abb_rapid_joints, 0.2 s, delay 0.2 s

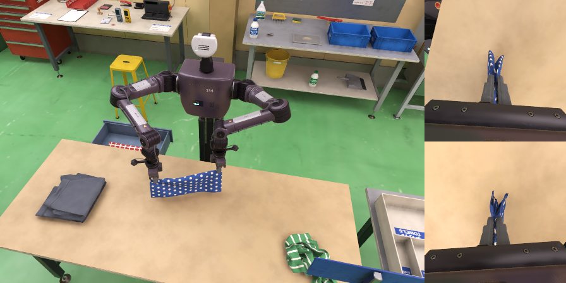R joints 105 34 -115 91 -72 9 34, 537 -182 997, 6 0 -100, -93 -37 -6, 4. L joints 111 37 -117 120 -69 4 103, 409 133 998, 6 0 -100, 93 37 6, 4. Torso joints 796. Base. Camera 1370 258 2217, -69 -12 -72, -18 98 1
T_ROB_R: MoveAbsJ [105.0,34.5,-114.8,91.2,-71.6,8.7,34.4], vmax, fine, tool0;
T_ROB_R: g_MoveTo 3.6;
T_ROB_L: MoveAbsJ [110.6,37.0,-116.6,120.5,-69.4,3.5,102.8], vmax, fine, tool0;
T_ROB_L: g_MoveTo 3.9;
Set_torso [796.5];
Set_base [0.0,0.0,0.0];

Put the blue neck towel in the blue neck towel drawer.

T_ROB_R: MoveAbsJ [106.3,40.9,-112.8,105.0,-72.4,3.4,54.4], vmax, fine, tool0;
T_ROB_R: g_MoveTo 0.0;
T_ROB_L: MoveAbsJ [112.9,39.4,-118.9,117.6,-68.5,3.1,84.3], vmax, fine, tool0;
T_ROB_L: g_MoveTo 0.0;
Set_torso [794.9];
Set_base [0.1,0.0,0.0];
